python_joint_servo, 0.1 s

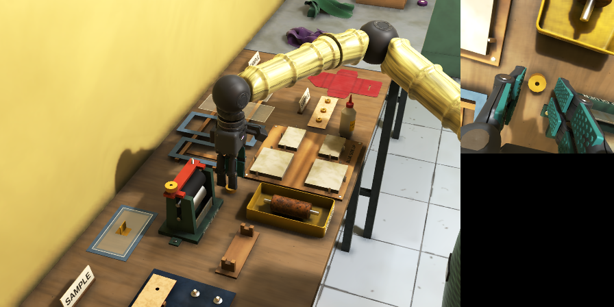R joints 106 41 82 104 102 90 -118, 729 -127 54, 0 0 -100, 0 100 0, 42. Torso joints 441. Camera 311 946 931, 30 -76 -58, -93 -37 0
arm.servo_j([1.854, 0.711, 1.429, 1.811, 1.788, 1.565, -2.059])
arm.gripper.move(0.042)
torso.move(0.441)

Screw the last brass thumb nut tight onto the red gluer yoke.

arm.servo_j([1.834, 0.714, 1.413, 1.820, 1.767, 1.539, -2.054])
